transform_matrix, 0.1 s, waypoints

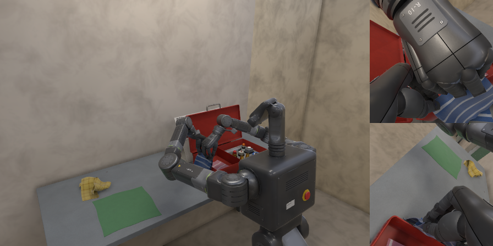R 461 -13 123, 0 0 -100, 1 100 0, 0, tips 15 39 125, 21 51 126, 4 50 126, -13 47 122, -28 49 109. L 550 -13 123, -1 0 -100, 0 100 0, 0, tips 14 -38 126, 19 -53 126, 4 -52 127, -13 -47 122, -28 -49 109. Base. Camera -499 802 782, 78 -52 -34, -56 -83 -1
right matrix: -1.000 0.008 -0.001 0.461 0.008 1.000 -0.004 -0.013 0.001 -0.004 -1.000 0.123; gripper: 0.000; thumb: 0.015 0.039 0.125; index: 0.021 0.051 0.126; middle: 0.004 0.050 0.126; ring: -0.013 0.047 0.122; little: -0.028 0.049 0.109
left matrix: -1.000 0.002 -0.006 0.550 0.002 1.000 0.000 -0.013 0.006 0.000 -1.000 0.123; gripper: 0.000; thumb: 0.014 -0.038 0.126; index: 0.019 -0.053 0.126; middle: 0.004 -0.052 0.127; ring: -0.013 -0.047 0.122; little: -0.028 -0.049 0.109
base: 0.000 0.000 0.000

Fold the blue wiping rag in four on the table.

right matrix: -1.000 -0.010 -0.001 0.461 -0.010 1.000 -0.005 -0.027 0.001 -0.005 -1.000 0.115; thumb: 0.018 0.065 0.115; index: 0.020 0.037 0.120; middle: 0.005 0.044 0.122
left matrix: -1.000 -0.011 -0.006 0.550 -0.011 1.000 0.005 -0.028 0.006 0.005 -1.000 0.115; thumb: 0.018 -0.066 0.115; index: 0.020 -0.038 0.121; middle: 0.005 -0.044 0.122; ring: -0.013 -0.048 0.122
base: 0.000 0.001 0.000
